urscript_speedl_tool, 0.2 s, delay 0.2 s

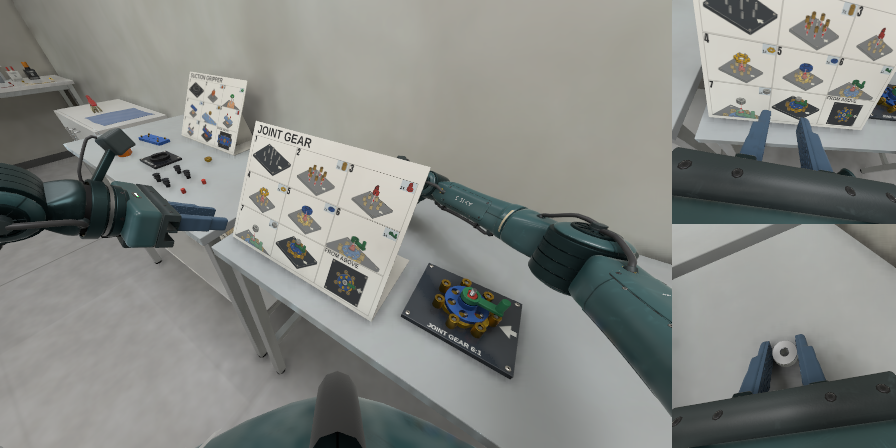R 123 426 626, -51 61 60, 76 -1 65, 28. L -206 251 317, 55 57 61, 74 0 -67, 32. Base. Camera 1295, 0 64 77, 100 0 0

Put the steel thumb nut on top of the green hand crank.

speedl(in_tool([0.001, -0.003, -0.014, 0.00, 0.00, 0.00]), a=5) # right
rq_move(254) # right
speedl(in_tool([0.000, 0.000, 0.000, 0.00, 0.00, 0.00]), a=5) # left
rq_move(181) # left
set_base([0.000, 0.000, 0.00])
